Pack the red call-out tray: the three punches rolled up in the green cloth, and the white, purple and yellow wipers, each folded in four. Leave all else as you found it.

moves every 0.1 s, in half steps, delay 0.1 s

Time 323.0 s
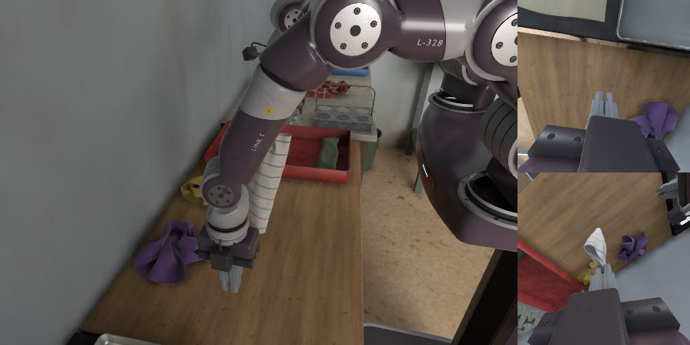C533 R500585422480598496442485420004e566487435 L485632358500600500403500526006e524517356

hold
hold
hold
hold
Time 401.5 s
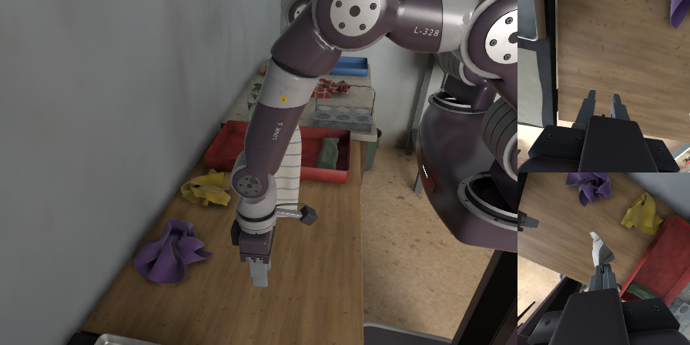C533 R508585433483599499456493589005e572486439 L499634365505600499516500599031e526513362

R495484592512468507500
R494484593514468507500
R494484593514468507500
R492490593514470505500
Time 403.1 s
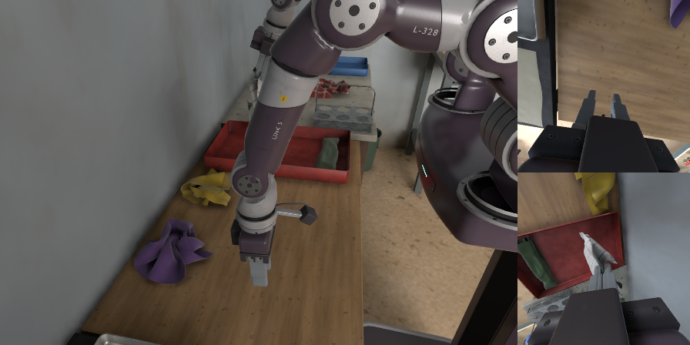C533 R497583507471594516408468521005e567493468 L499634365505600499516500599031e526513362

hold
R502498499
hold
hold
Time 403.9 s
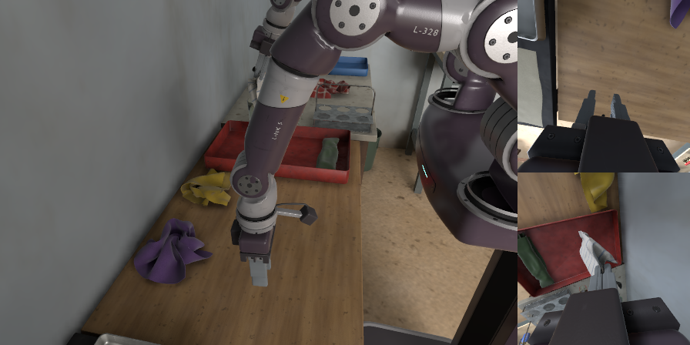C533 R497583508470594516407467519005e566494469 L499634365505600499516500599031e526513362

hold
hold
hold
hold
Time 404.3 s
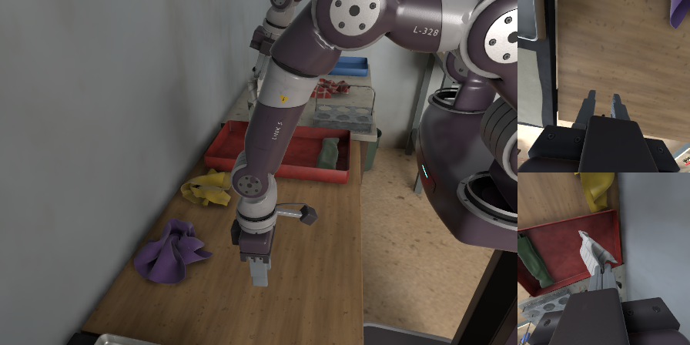C533 R497583508470594516407467519005e566494469 L499634365505600499516500599031e526513362

hold
hold
hold
hold
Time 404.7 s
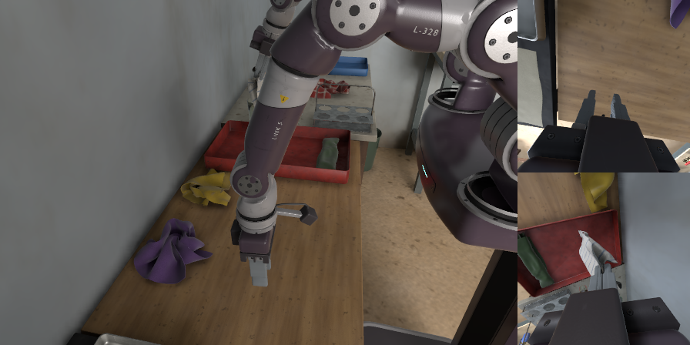C533 R497584508470594516407467519005e566494469 L499634365505600499516500599031e526513362

hold
hold
hold
hold
hold
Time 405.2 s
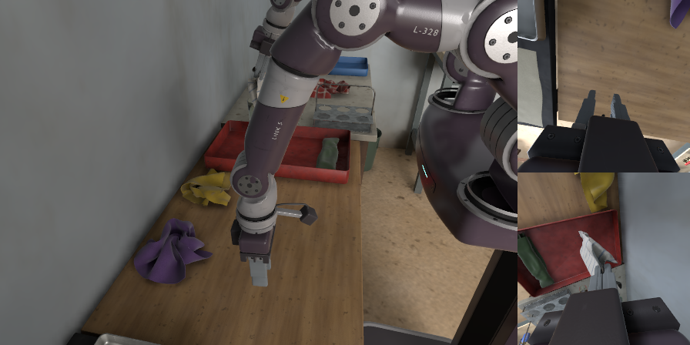C533 R497584508470594516407467519005e566494469 L499634365505600499516500599031e526513362

hold
hold
hold
R501504498
R499512498
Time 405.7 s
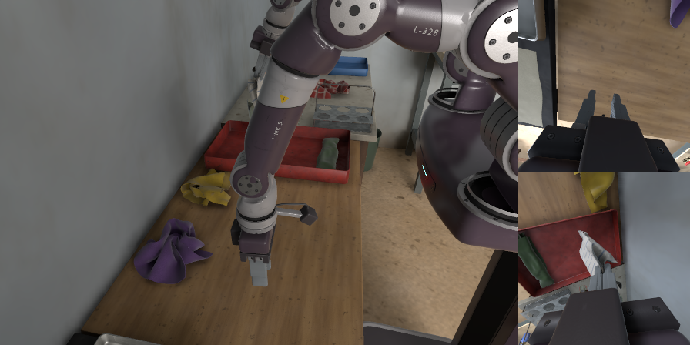C533 R497584508470594517407467519005e566494469 L499634365505600499516500599031e526513362

R497524497
R493532498
R489540499501500502500
R485544500
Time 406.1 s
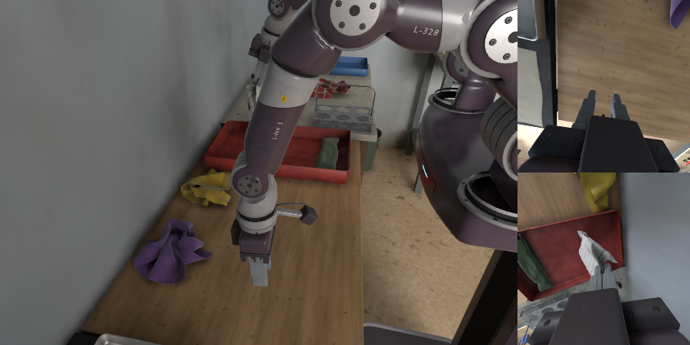C533 R495590508470594516407468519005e564496470 L499634365505600499516500599031e526513362

R478544504501498504500
R472542505
R469540506503500505500
R465536509504500507500
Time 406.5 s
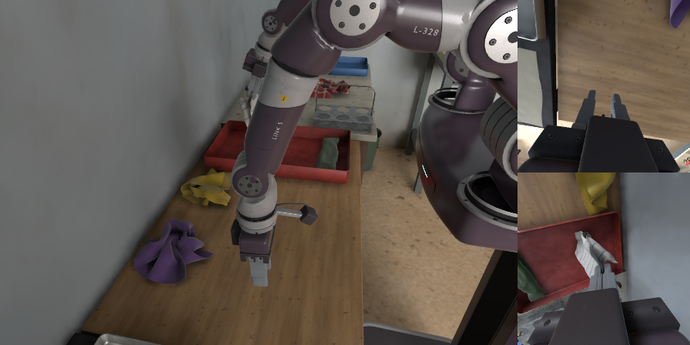C533 R490600509469594516408466518005e558504472 L499634365505600499516500599031e526513362

R463534510504500507500
R463532508502500508500
R461534508503500510500
R461534508504500509500
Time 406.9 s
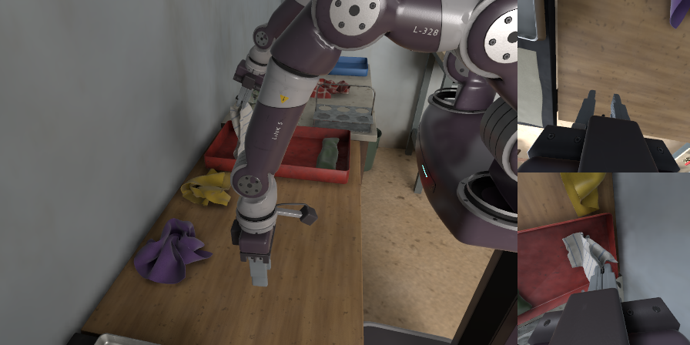C533 R483607510465592518409462518005e553512474 L499634365505600499516500599031e526513362

R461532508504500509500
R461532508504500509500
R459532509505500511500
R459532509503500512500
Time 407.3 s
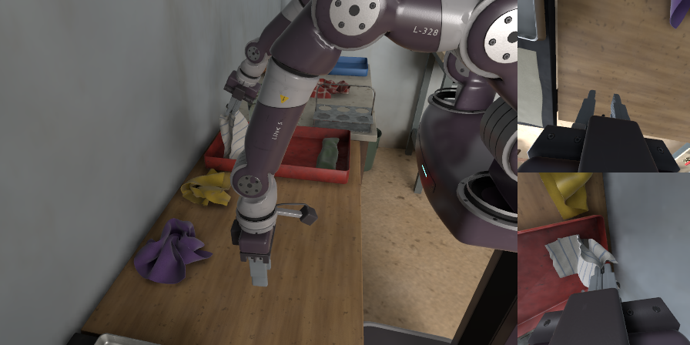C533 R474615512460589520412456517005e548522476 L499634365505600499516500599031e526513362

R461532510503500510500
R463532510504500509500
R467526507504500509500
R470522506502500508500
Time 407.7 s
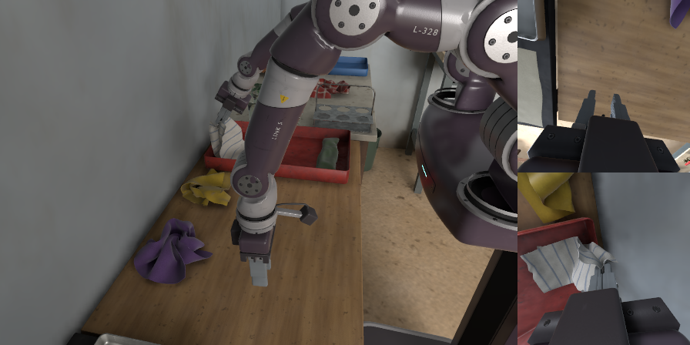C533 R465623515454586522414451516005e543534477 L499634365505600499516500599031e526513361

R478516504502500506500
R488508501
R496502501
R500498500501500502500
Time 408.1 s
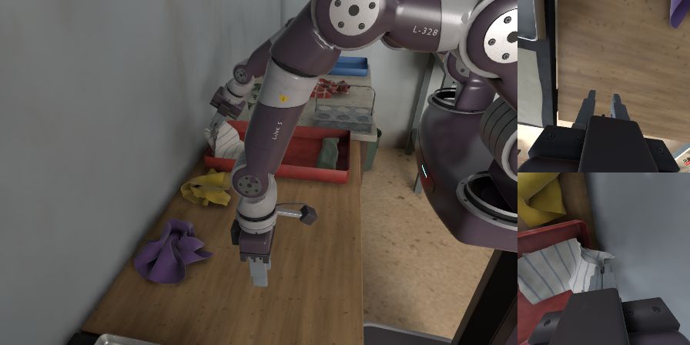C533 R460627516451584523416448515005e542541477 L499634365505600499516500599031e526513361

hold
hold
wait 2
R508490498
R514482496499500498500
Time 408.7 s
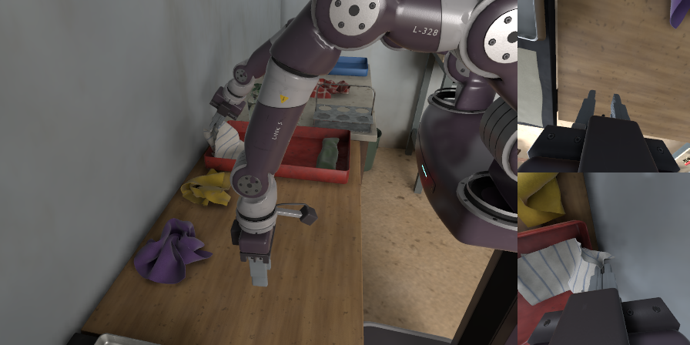C533 R460627516451584523417447515005e542542477 L499634365505600499516500599031e526513362

R523470494499500496500
R531460492498500494500
R539448492498500492500
R545442490495500489500
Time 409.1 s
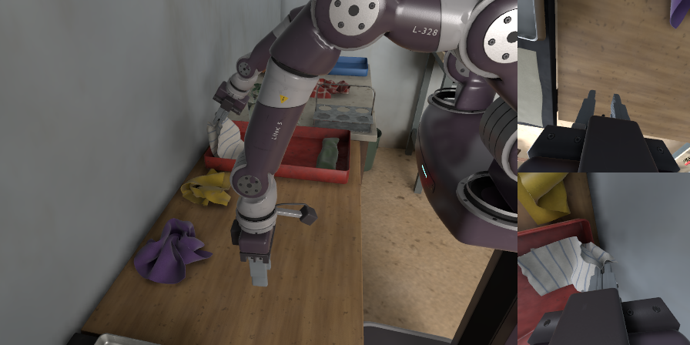C533 R463623515452585523416449515005e543534476 L499634365505600499516500599031e526513362

R547440490495500489500
R547440490495500489500
R547440490497500488500
R549440489497500488500
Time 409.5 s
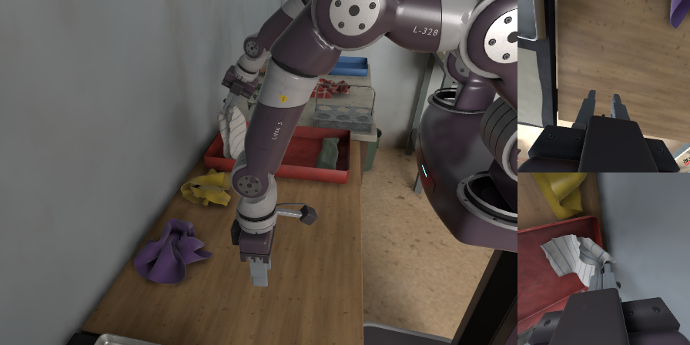C533 R472611513458588521412455517005e549519475 L499634365505600499516500599031e526513362

R551442489495500489500
R553444488495500489500
R555446488495500489500
R557448487495500489500
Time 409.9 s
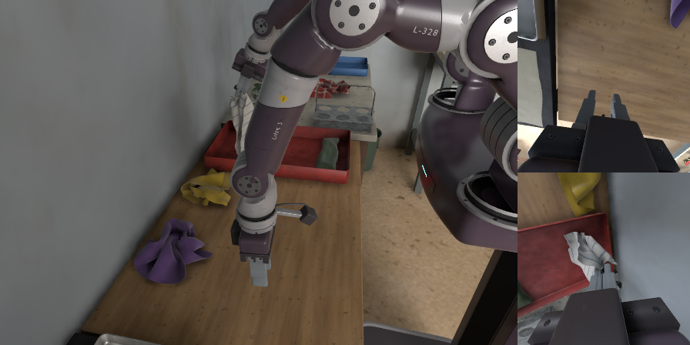C533 R483597511465592518409462518005e556507473 L499634365505600499516500599031e526513362

R559456487495500489500
R562466486495500489500
R569478486495500489500
R573490485494500487500
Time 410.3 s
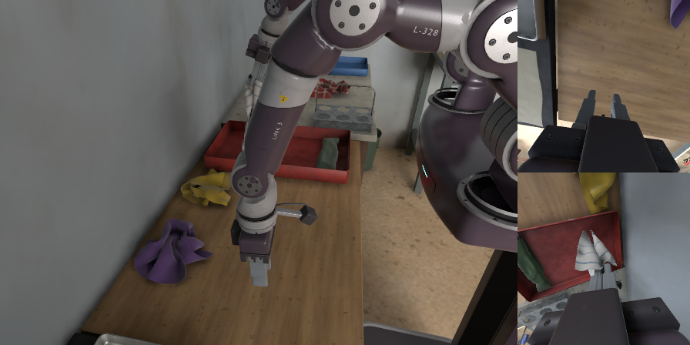C533 R494589508471594516407468519005e564497470 L499634365505600499516500599031e526513362

R574498484494500487500
R574502484495500489500
R569502486495500489500
R559502488497500490500
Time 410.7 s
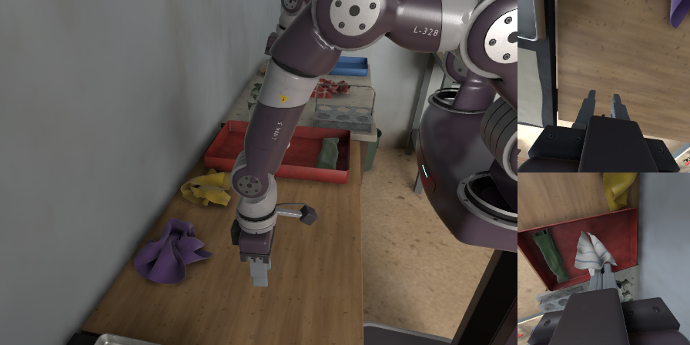C533 R511588505479597512405477520005e571491468 L499634365505600499516500599031e526513362

R543502491498500492500
R529502492498500494500
R515500496
hold
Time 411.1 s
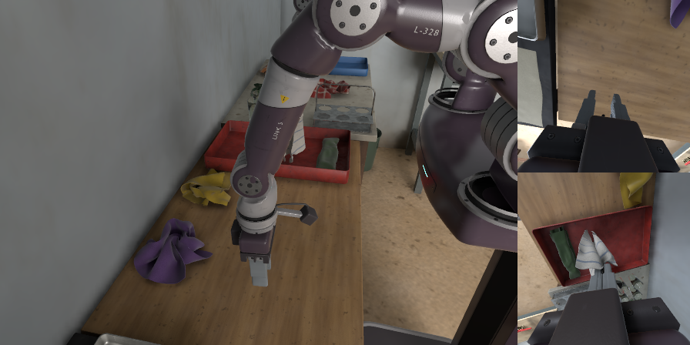C533 R520588503484598510404483520005e575489467 L499634365505600499516500599031e526513362

hold
hold
hold
hold
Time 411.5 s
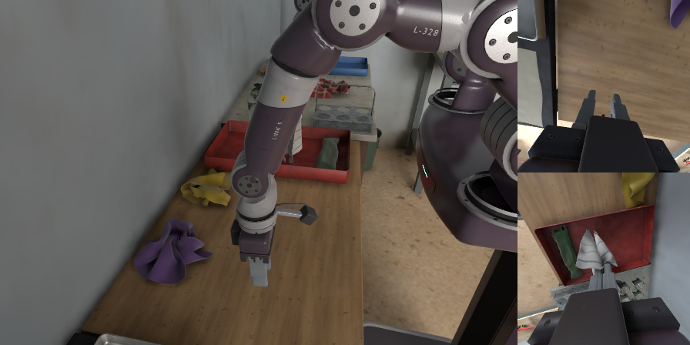C533 R521588503485598510404483520005e575488467 L499634365505600499516500599031e526513362

hold
hold
hold
hold
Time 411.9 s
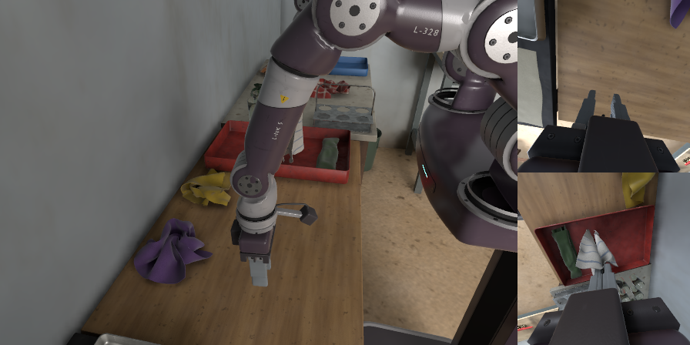C533 R521588503485598510404483520005e575488467 L499634365505600499516500599031e526513362

hold
hold
hold
hold
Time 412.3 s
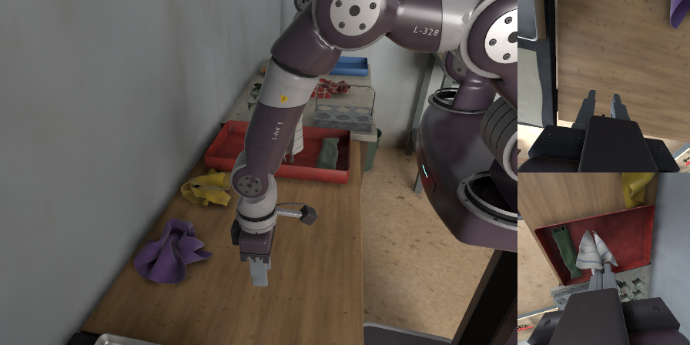C533 R521588503485598510404483520005e575488467 L499634365505600499516500599031e526513362

hold
hold
hold
hold
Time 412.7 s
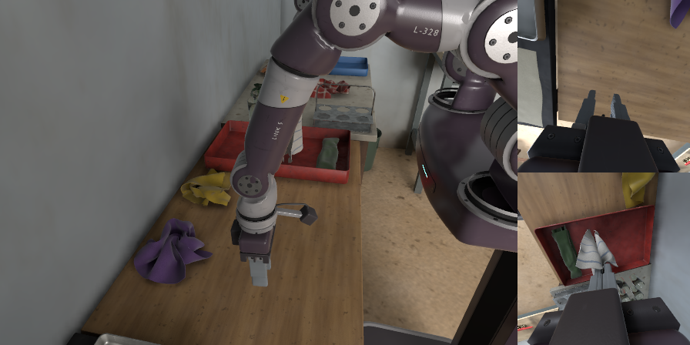C533 R521588503485598510404483520005e575488467 L499634365505600499516500599031e526513362

hold
hold
hold
R498504501
R492512500
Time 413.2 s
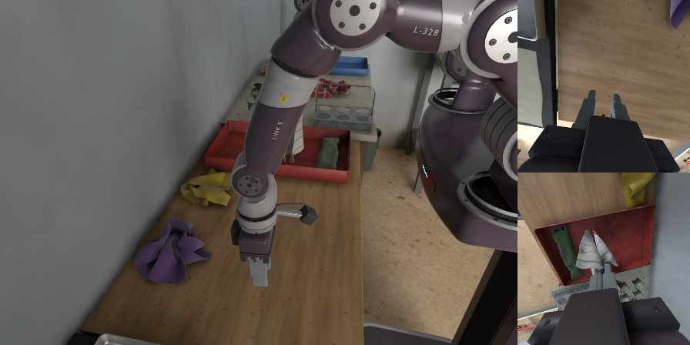C533 R521588503485598510404483520005e575488467 L499634365505600499516500599031e526513362

R484520500501500504500
R474524503502502506500
R460524506502502508500
R453524508503500510500
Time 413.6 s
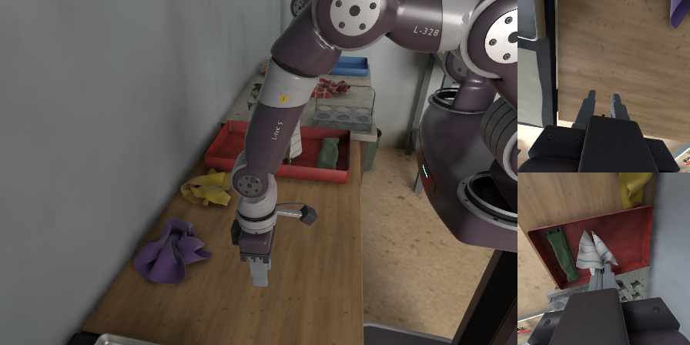C533 R517592503483598511404481521005e572491469 L499634365505600499516500599031e526513362

R445518512504500509500
R440512514505500511500
R438510514505500511500
R440510516505500511500
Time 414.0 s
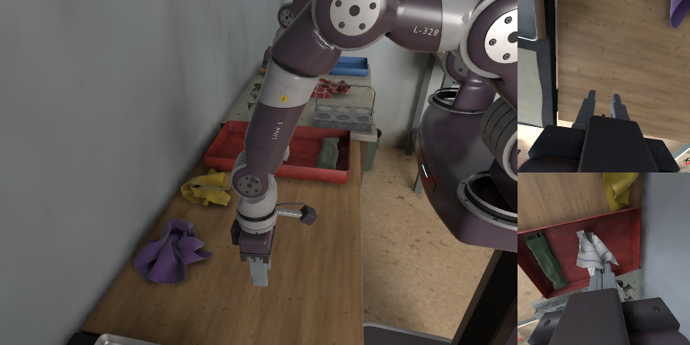C533 R505597506477597513405475520005e565498471 L499634365505600499516500599031e526513362

R442512515505500511500
R441514513505498511500
R441520513505498511500
R445524512505500511500
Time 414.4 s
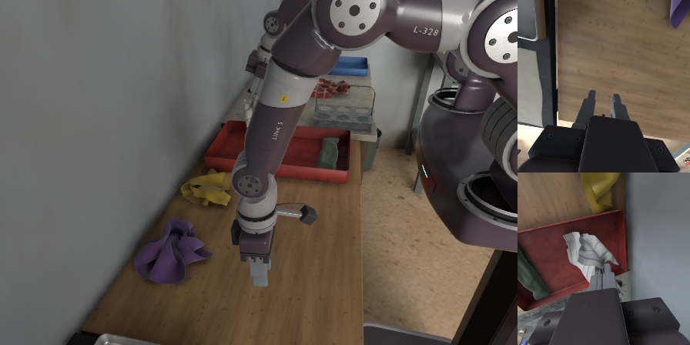C533 R492600509471594516407468519005e558505473 L499634365505600499516500599031e526513362

R448530514505500511500
R450532513505500511500
R452536513505500511500
R454538512505500511500
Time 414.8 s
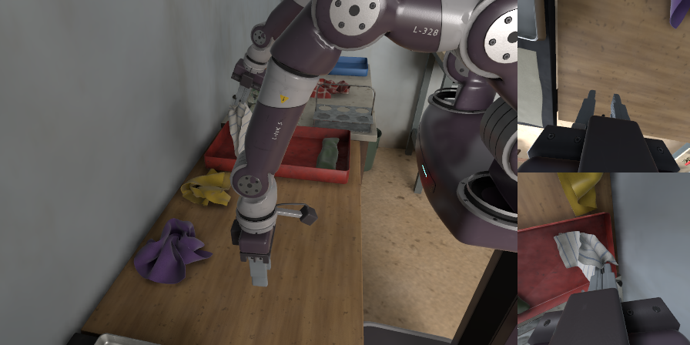C533 R480607512464592518410461518005e551515475 L499634365505600499516500599031e526513362

R456540512505500511500
R457542511505500511500
R458542513505500511500
R460542513505500511500
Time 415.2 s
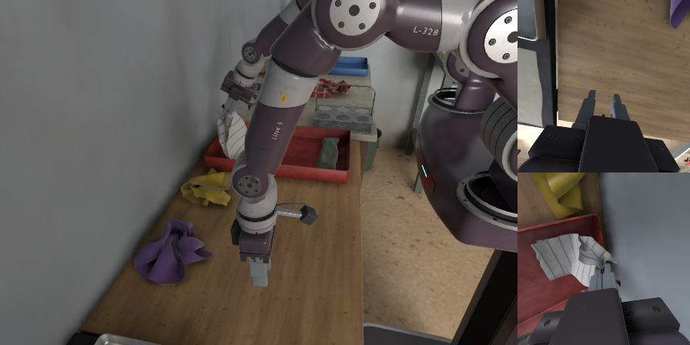C533 R471615514459589521412456517005e546527477 L499634365505600499516500599031e526513362

R464536512504500509500
R469530508502500508500
R479522506502500508500
R486512504
